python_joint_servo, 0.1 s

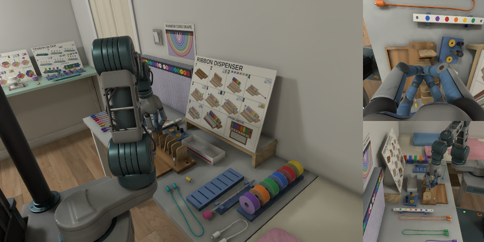R joints -8 -61 5 115 9 53 95, 384 337 116, 12 6 -99, 83 -55 7, 7, tips 0 -13 157, 13 0 158, 0 12 157, -12 0 157. Torso joints 497. Base. Camera 157 -544 605, 33 82 -46, 91 -41 -9
arm.servo_j([-0.139, -1.063, 0.085, 2.012, 0.154, 0.933, 1.653])
arm.gripper.move(0.007)
arm.move_thumb(0.000, -0.013, 0.157)
arm.move_index(0.013, 0.000, 0.158)
arm.move_middle(0.000, 0.012, 0.157)
arm.move_ring(-0.012, 0.000, 0.157)
torso.move(0.497)
base.move(0.000, 0.000, 0.000)

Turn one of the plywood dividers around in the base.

arm.servo_j([-0.151, -1.061, 0.003, 1.958, 0.196, 1.073, 1.608])
arm.gripper.move(0.000)
arm.move_thumb(0.000, -0.006, 0.153)
arm.move_index(0.000, 0.000, 0.151)
arm.move_middle(0.000, 0.001, 0.151)
arm.move_ring(0.000, 0.000, 0.151)
